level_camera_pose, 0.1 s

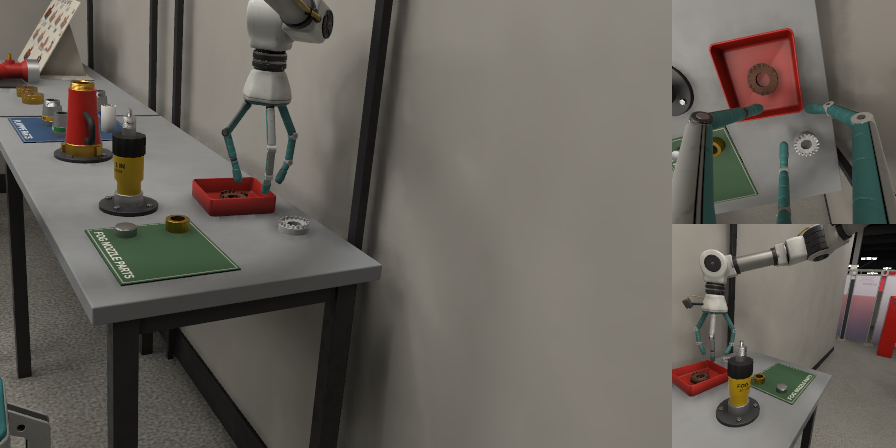R -100 361 1220, 0 100 1, 97 0 -24, 73, tips 0 -43 200, 37 21 199, -37 21 199. Base. Camera 1189, 3 33 94, 99 -10 0
R475590555500600501597500476073t500500500i500500500m500500500 B500500500

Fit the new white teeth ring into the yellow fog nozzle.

R487588545500600500597500476073
